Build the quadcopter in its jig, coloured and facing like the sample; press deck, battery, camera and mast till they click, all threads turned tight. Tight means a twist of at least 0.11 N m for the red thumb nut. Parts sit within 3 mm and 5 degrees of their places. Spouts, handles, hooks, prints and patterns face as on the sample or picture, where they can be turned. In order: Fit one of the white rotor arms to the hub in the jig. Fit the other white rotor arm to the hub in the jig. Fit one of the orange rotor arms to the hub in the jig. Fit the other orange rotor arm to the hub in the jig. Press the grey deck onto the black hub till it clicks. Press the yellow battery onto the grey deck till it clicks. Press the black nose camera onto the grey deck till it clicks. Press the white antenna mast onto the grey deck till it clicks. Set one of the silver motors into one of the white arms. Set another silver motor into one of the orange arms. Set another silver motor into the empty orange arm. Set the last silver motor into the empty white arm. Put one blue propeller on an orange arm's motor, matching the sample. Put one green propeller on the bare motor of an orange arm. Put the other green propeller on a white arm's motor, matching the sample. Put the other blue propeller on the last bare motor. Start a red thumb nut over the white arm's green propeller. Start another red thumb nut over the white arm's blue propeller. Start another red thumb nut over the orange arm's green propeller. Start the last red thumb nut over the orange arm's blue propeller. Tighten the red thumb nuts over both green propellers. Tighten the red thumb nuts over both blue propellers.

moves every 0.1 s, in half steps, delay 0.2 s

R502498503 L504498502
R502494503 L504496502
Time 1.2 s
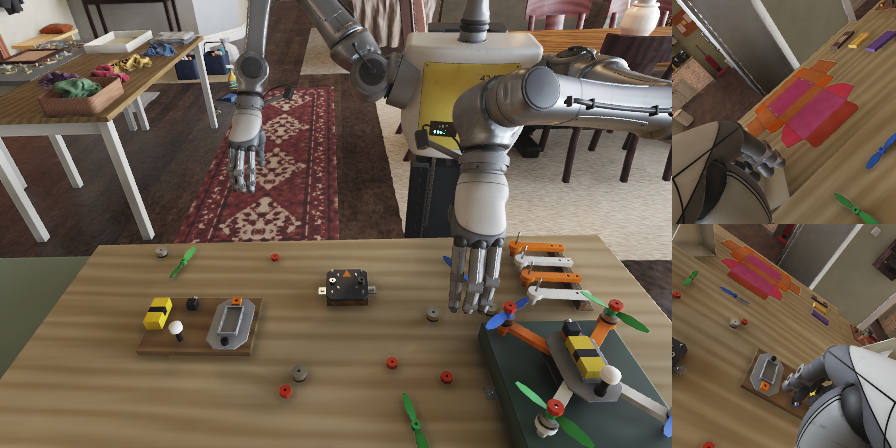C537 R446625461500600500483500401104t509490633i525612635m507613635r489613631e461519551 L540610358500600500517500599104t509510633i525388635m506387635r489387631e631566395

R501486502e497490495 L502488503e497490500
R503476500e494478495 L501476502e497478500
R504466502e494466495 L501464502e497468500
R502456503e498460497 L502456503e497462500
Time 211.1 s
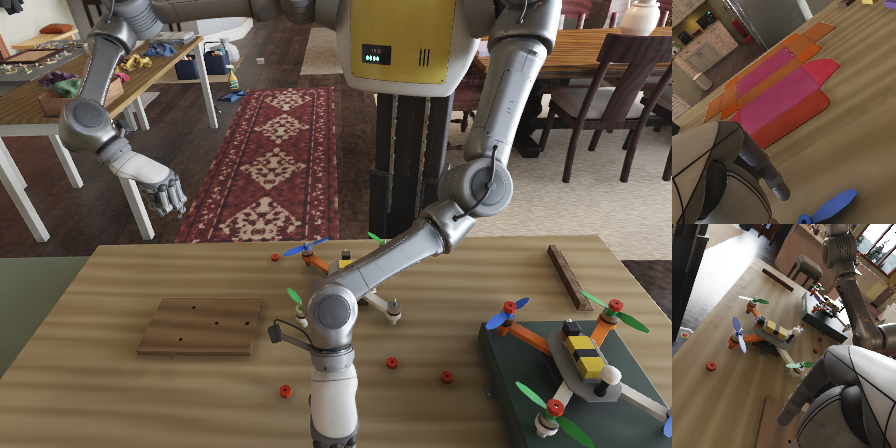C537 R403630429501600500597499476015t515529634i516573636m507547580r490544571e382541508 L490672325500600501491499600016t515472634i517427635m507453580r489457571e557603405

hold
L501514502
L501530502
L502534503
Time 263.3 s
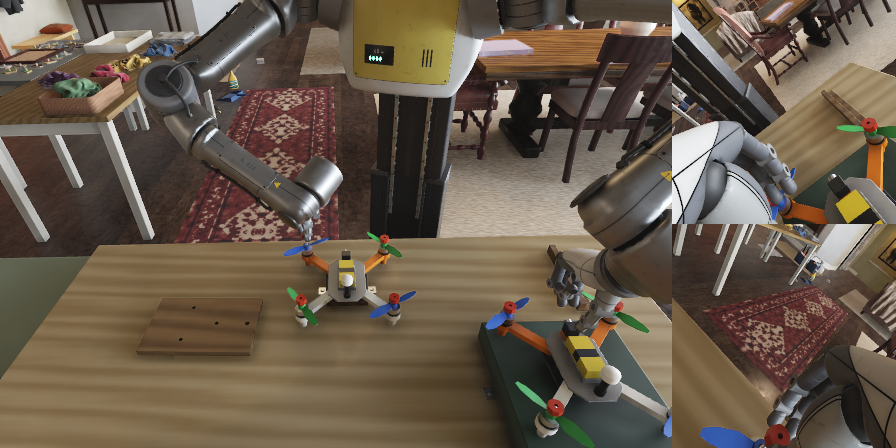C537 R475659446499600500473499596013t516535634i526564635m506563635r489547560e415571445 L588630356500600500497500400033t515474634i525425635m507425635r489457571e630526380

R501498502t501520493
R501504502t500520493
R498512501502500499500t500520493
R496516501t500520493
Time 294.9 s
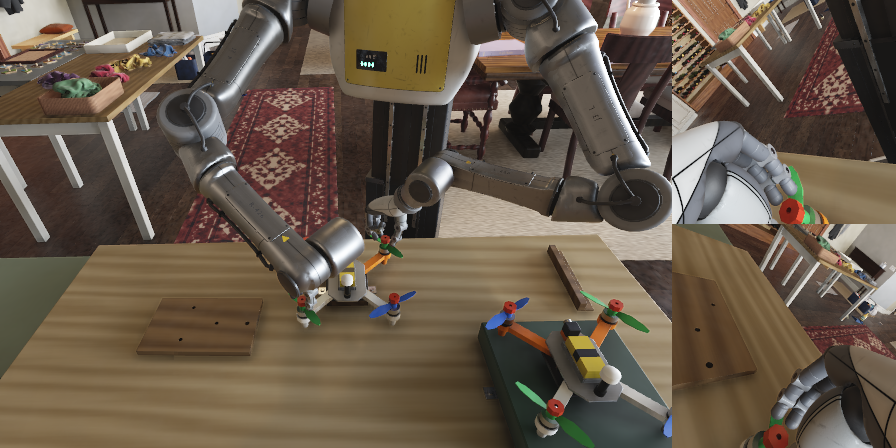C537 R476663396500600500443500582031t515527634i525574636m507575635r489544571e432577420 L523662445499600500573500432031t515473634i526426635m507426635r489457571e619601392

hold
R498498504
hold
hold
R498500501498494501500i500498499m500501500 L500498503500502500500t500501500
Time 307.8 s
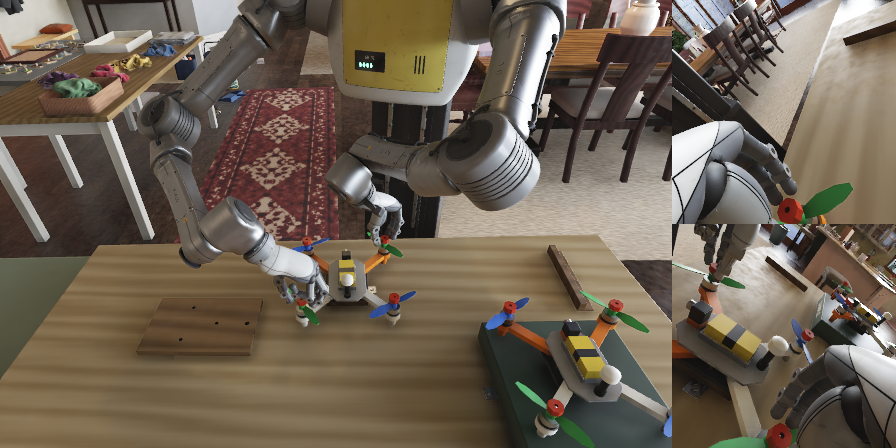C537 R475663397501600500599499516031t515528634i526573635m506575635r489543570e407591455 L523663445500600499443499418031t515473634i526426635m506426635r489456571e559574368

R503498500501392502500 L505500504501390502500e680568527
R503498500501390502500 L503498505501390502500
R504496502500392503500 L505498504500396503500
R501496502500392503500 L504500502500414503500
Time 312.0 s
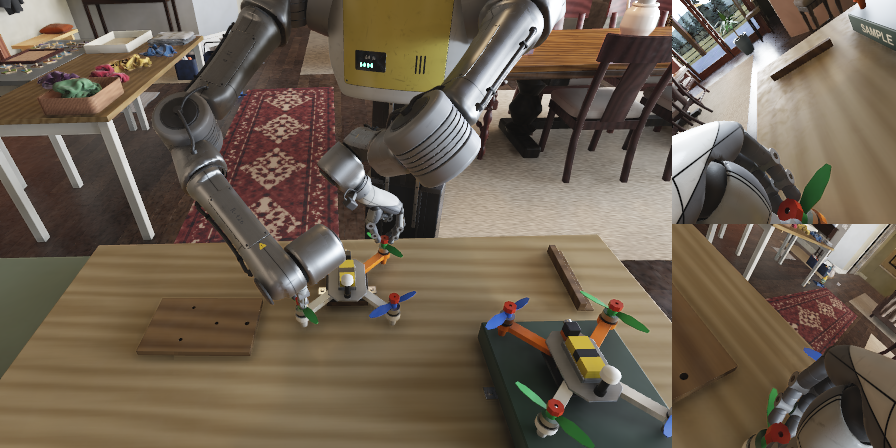C537 R475663396500600499469501595013t516536633i526566634m507565635r489545561e430579422 L523663446499600501400499492013t516464633i526435635m507435635r489455561e526566382

Rt500518494 Lt500489497i498506498m500506498e504504499
Rt500518494 Lt500489497
Rt500517494 Lt500488497
R501500502500504500500t500517494 Lt500488496i499506498
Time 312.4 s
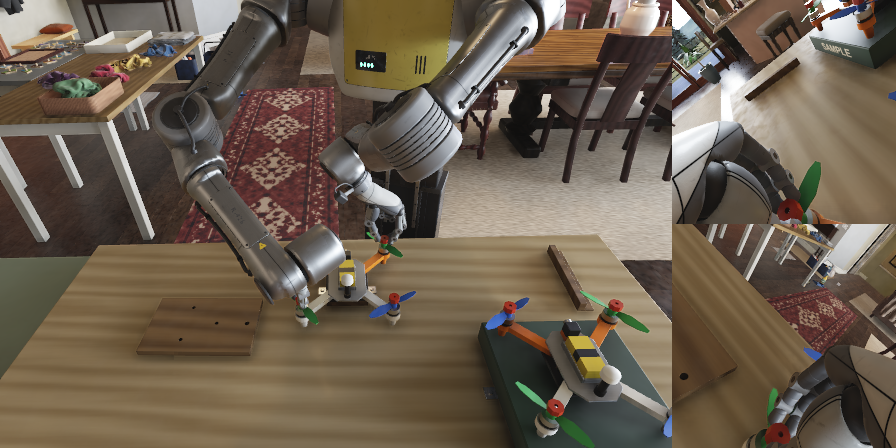C537 R475663396500600499469501595013t516537633i526566635m507565635r489547560e430579422 L523663446500600500400500503014t516465634i526435635m507435635r489454560e525567384

R501500502500528500500t500517494 Lt500487496m500507497
R501500502500554500500t500517494 Lt500485495i499507498
R500500503500568500500t500517494 Lt500485495m499508497
R500500503500566500500t500517494 Lt500485495
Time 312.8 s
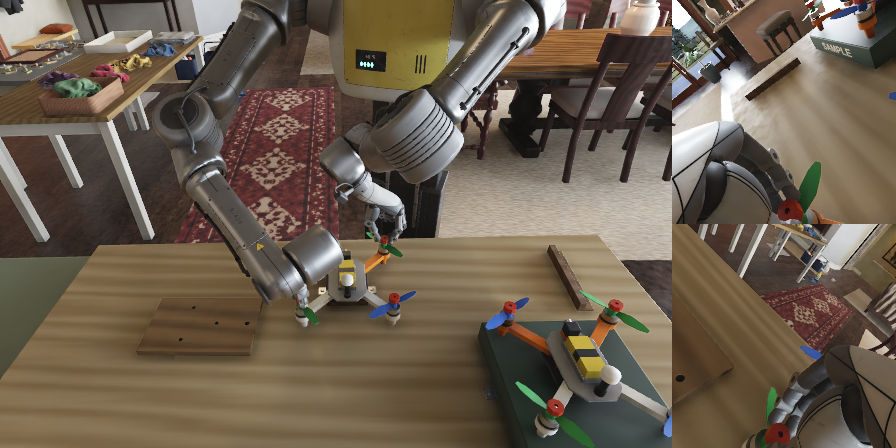C537 R475663396500600500483500599013t516536633i526566635m507565635r489547560e428580425 L523663446500600500400500503014t516465634i526435635m507435635r489454560e525567384

R501500502499542498500t500517494 Lt500485495i498508497
Rt500517494 Lt500486495
Rt500517494 Lt500486496
Rt500517494 Lt499488496i499506498m500506497
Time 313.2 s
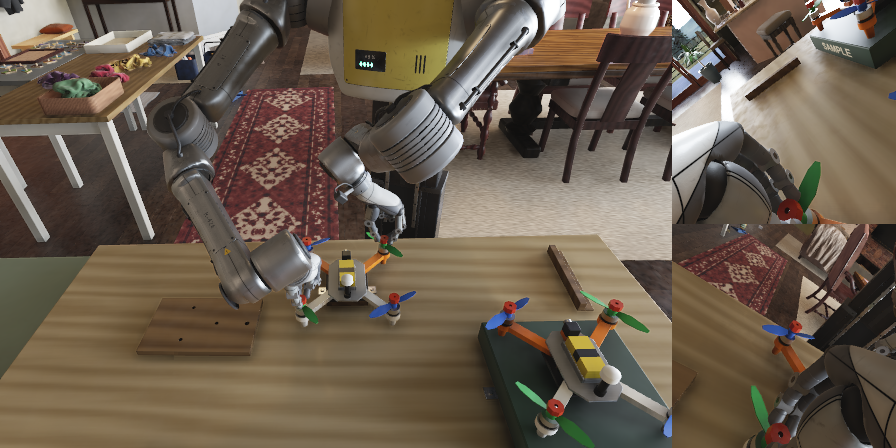C537 R475663396500600500520500598013t516536633i526566635m507565635r489547560e423583429 L522663446500600500400500503013t516464633i526435635m506436635r489454560e525567384

R501500502500504500500t500517494 Lt499489497m501505498
R501500502500528500500t500517494 Lt499489497
R501500502500556500500t500517494 Lt499489497
R501500502500568500500t500517494 Lt499486496m500507497
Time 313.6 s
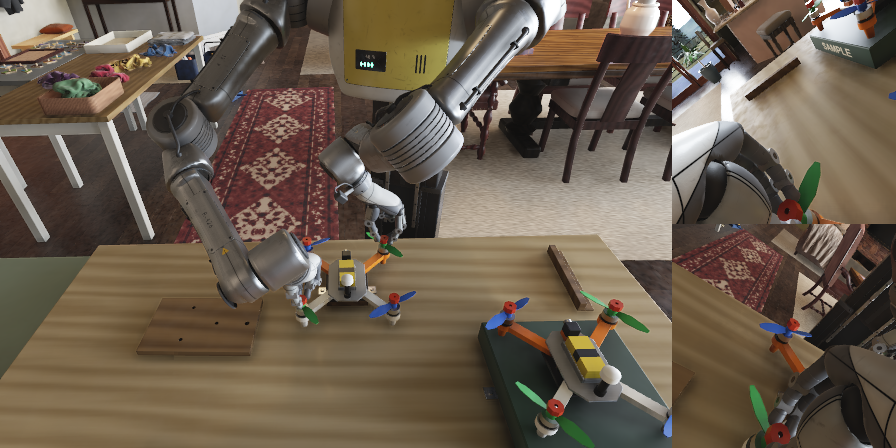C537 R475663396500600500524500597013t516536633i526566635m507565635r489547560e422584431 L523663446500600500400500503014t516465634i526435635m506435635r489454560e525567384

R500500503500566500500t500517494e468526549 Lt500485495i499507498
R501500502499542498500t500517494m499492497 Lt500483494i499508497m499508496
Rt500517494 Lt500484495
Rt500518494 Lt499485495
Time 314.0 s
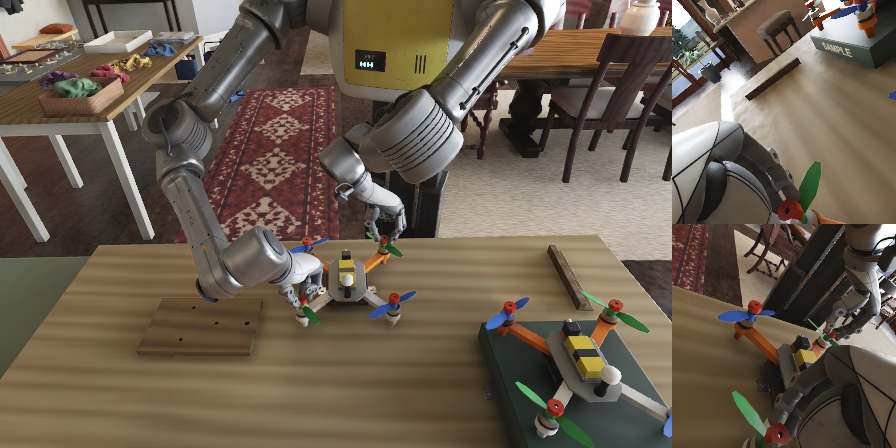C537 R474663396500600500564500576013t516536633i526566635m507565635r489547560e416588440 L523663446500600500400500502013t516464634i526435635m507435635r489454560e525567383

R503500500t500518494 Lt500484495
Rt500518494 Lt500482494m500509497
Rt500518494 Lt500482494i498508498
R501500502500516500500t499517494m500493497 Lt500482494
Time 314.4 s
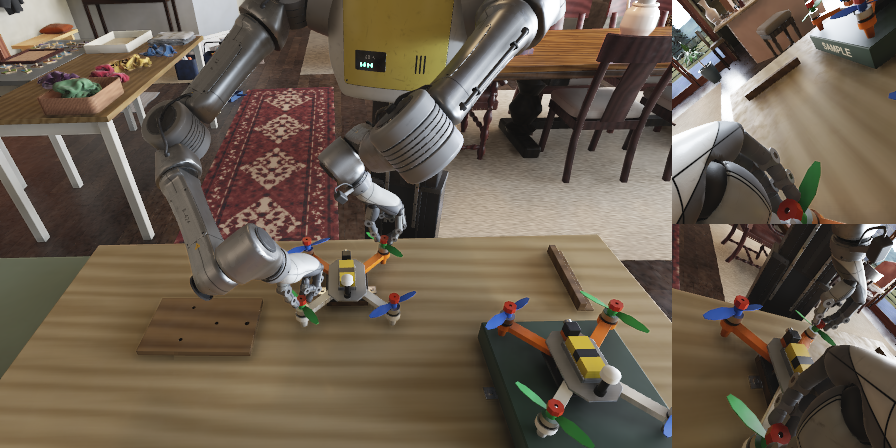C537 R475663396501600500566500575013t516536633i526566635m506565635r489547560e416588440 L523663446500600500400500503013t516464633i526435635m506436635r489454560e525567383

R501500502500544500500t499517494 Lt499483494i498509497m500509496
R502500503500564500500t499517494 Lt499484494
R501500502500570500500t499517494 Lt499486495i498508497m500508496
R501500502500554500500t499518494 Lt499486496i498507498m500507497
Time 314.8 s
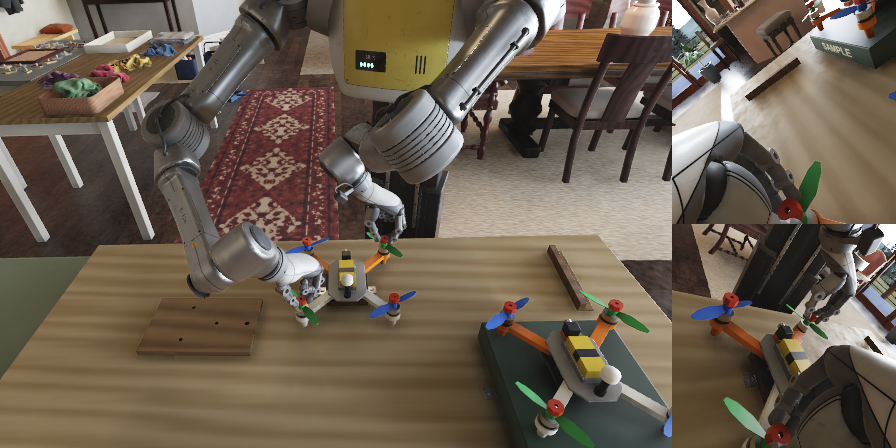C537 R475663396500600500581500559013t516536633i526566635m506565635r489547560e411590447 L523663446500600500400500503013t516464633i526435635m507435635r489454560e525567384

R501500502500526500500t499517494 Lt499485495
Rt499517494 Lt499483495i498508498m500508497
Rt499517494 Lt499484495
Rt499517494 Lt499484495i499508497
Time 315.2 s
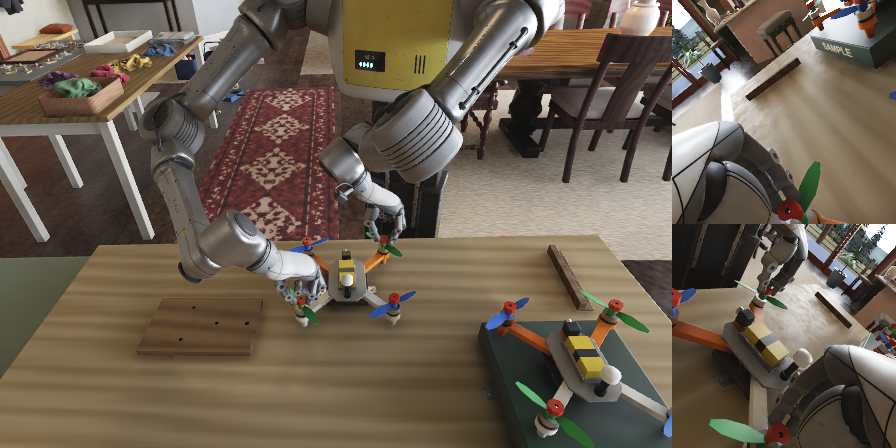C537 R474663396500600500595500532013t516536633i526566635m506565635r489547560e408592453 L522663446500600500400500502013t516465634i526435635m507435635r489454560e525567383

Rt499517494 Lt499486495m499507497
R501500502498506501500t499517494 Lt498488496i499506497
R501500502498530501500t499517494 Lt498488496i499506498m500506497
R504500502500554500500t499517494 Lt499486496m500507497
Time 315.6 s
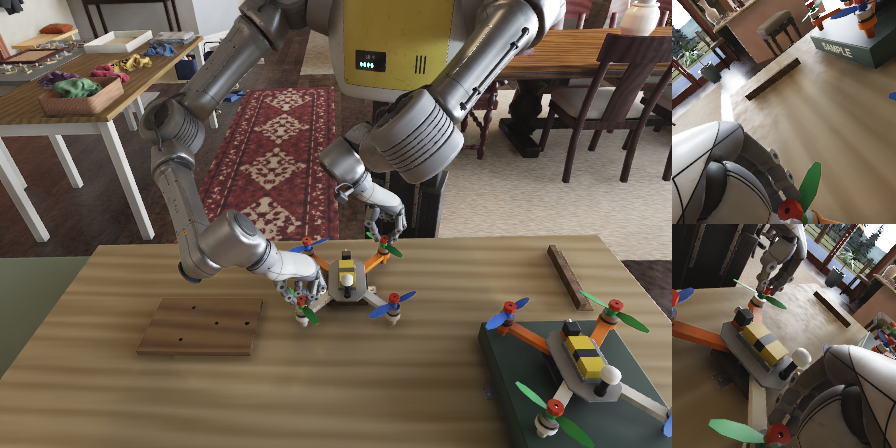C537 R475663396500600500595500531013t516536633i526566635m506565635r489547560e408592453 L523663446500600500400500502013t516464634i526435635m506435635r489454560e525567383

R502500503500568500500t498517494 Lt499483494i498508497m500508496
R502500503499566498500t498517494 Lt499482494i498509497m500509496
R504500502499540498500t498517494 Lt499482494i498510497m500510496
R503500500t498517494 Lt499482494
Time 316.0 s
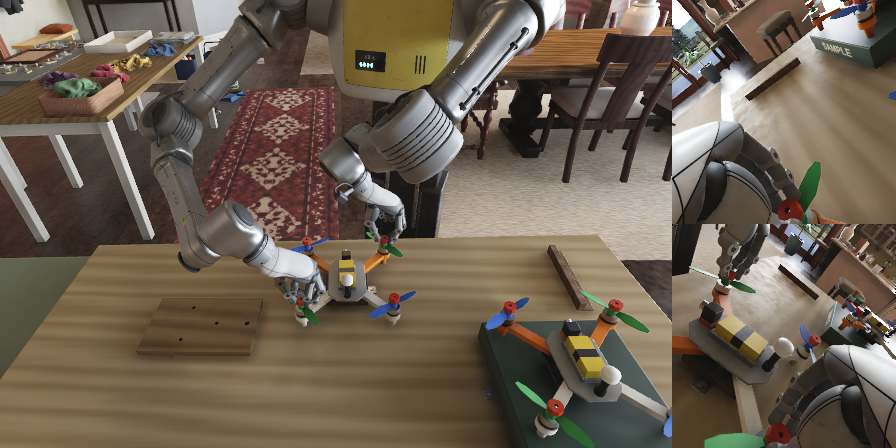C537 R474663396500600500600500492013t516536633i526566635m506565635r489547560e403593464 L522663446500600500400500503013t516464633i526435635m507435635r489454560e525567383

R503500500498504501500t498517494 Lt499482494
Rt498517494 Lt499482494i498509497
R503500500500500500500t498517494 Lt499483495m499509497
Rt498517494 Lt499484495i498508498m499508497
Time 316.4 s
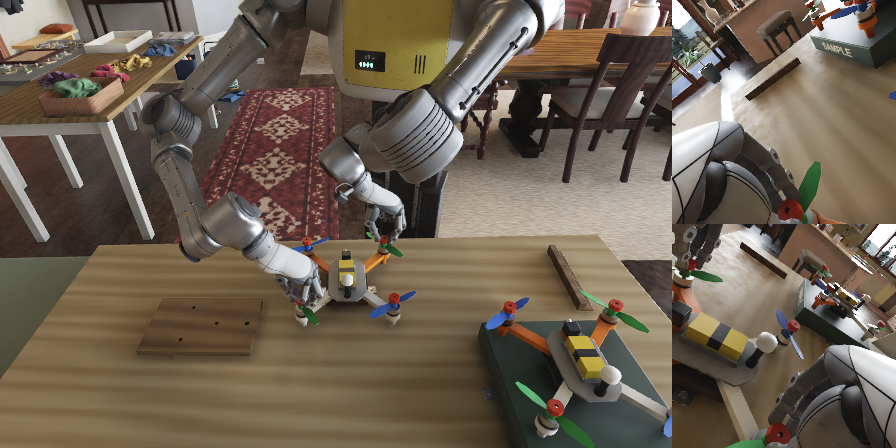C537 R475663396500600499598500479013t516536633i526566635m506565635r489547560e402593466 L523663446500600500400500502013t516464633i526435635m507435635r489454560e525567383

Rt498517494 Lt499485495
R503500500500504500500t498517494 Lt498487496i498507498m500507497
R503500500500528500500t498517494 Lt498489497i499506498m500506498
R502500503498556501500t498517494e489506537 Lt498490497m500505498
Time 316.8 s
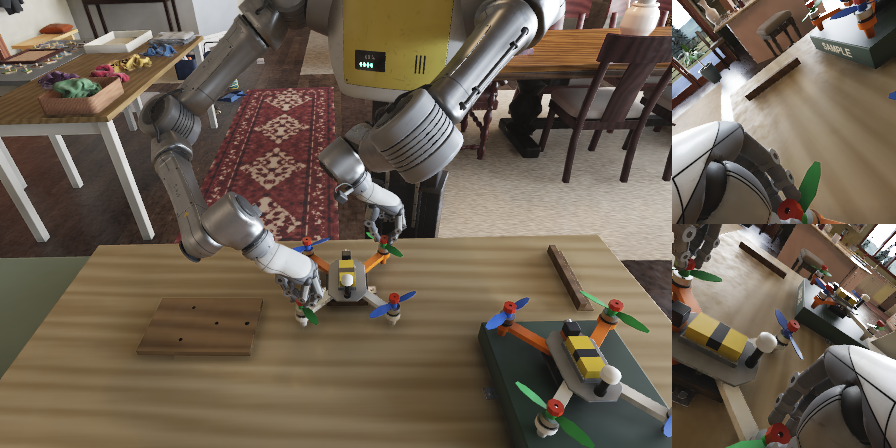C537 R475663396501600500598499479013t516536633i526566635m506565635r489547560e402593466 L522663446500600500400500503013t516464634i526435635m506436635r489454560e525567383

R502500503498568501500t497517494 Lt498491497i499505498
R502500503500566500500t497517494 Lt497491497
R503500500500542500500t497517494 Lt497492498i499504499m500504499
Rt497517494 Lt498489497i499505499m500505498
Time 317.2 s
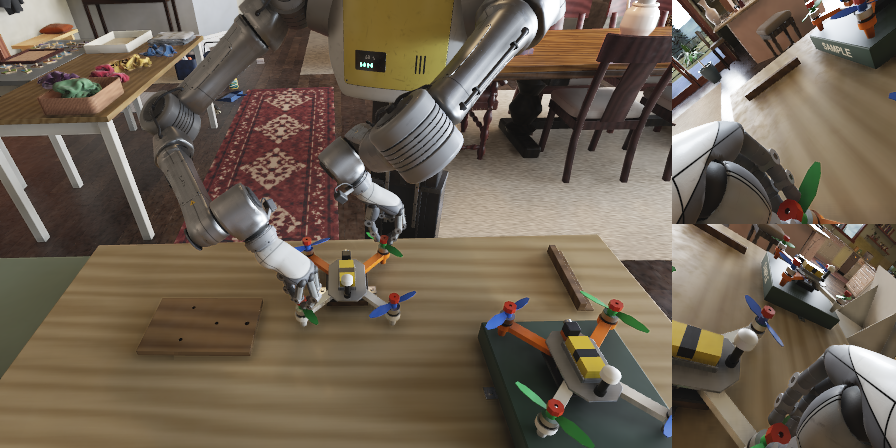C537 R475663397500600499582500443013t516536633i526566635m506565635r489547560e400594474 L522663446500600500400500503014t516465634i526435635m506436635r489454560e525567383

Rt497514495i499494497m500495498 Lt498487496i499506498m500506498
Rt496512496i499495498 Lt498487496
Rt497510497i499496499m500496499 Lt498491497i499504498m500504498
Rt499503499i500498500m500498499 Lt499497500i500501500m500502500
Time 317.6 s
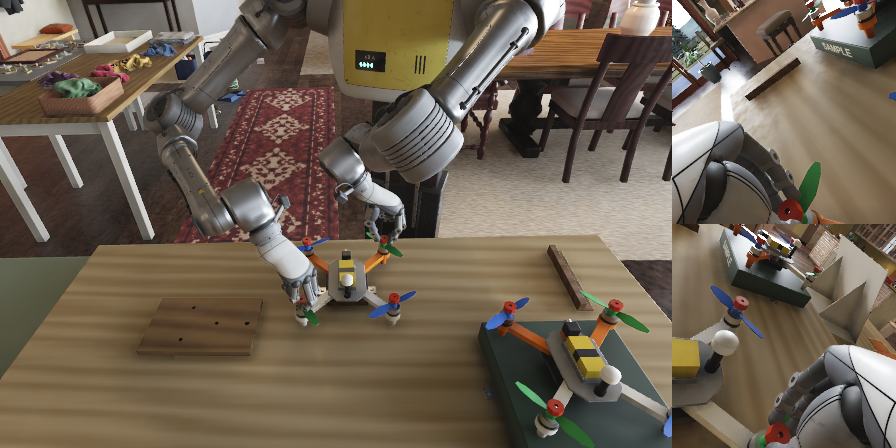C537 R475663396500600500575500433013t516536633i526566635m506565635r489547560e400595475 L523663446500600500400500503013t516465634i526435635m506435635r489454560e525567383

Rt500499500i500499500m500500499 Lt500501500i500500501m500499500
Ri500501500m500500499 Li500499500
Rm500501500 Lt500501500m500499500
R501500502500498500500t500499500m500501500 Lt500501500i500499500m500499500
